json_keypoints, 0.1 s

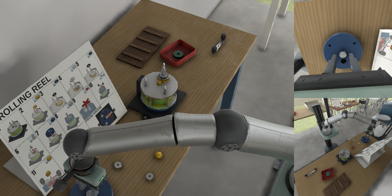R 610 392 70, 0 0 -100, 100 0 0, 34. Camera 195 784 1056, 34 -59 -74, -87 -50 1
{"arm": {"points": [609.9, 392.2, 190.2, 582.9, 392.0, 70.2, 636.7, 391.8, 70.2]}}

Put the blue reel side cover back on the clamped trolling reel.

{"arm": {"points": [610.0, 391.7, 188.2, 583.1, 391.8, 68.2, 636.9, 391.6, 68.2]}}
